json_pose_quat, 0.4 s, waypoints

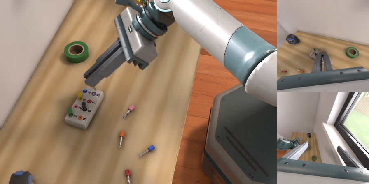R 554 -316 431, 81 29 -51, 42 -89 16, 128. L 693 -109 76, 69 -21 -69, -29 -96 0, 8. Camera 873 422 710, -31 -55 -78, -86 51 -2
{"right": {"position": [0.554, -0.316, 0.431], "rotation": [0.041, -0.838, -0.229, -0.494], "gripper": 0.128}, "left": {"position": [0.693, -0.109, 0.076], "rotation": [0.057, 0.910, -0.133, 0.389], "gripper": 0.008}}

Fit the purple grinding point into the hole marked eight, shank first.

{"right": {"rotation": [0.040, -0.837, -0.230, -0.494]}, "left": {"position": [0.693, -0.108, 0.074], "rotation": [0.057, 0.904, -0.133, 0.401], "gripper": 0.000}}
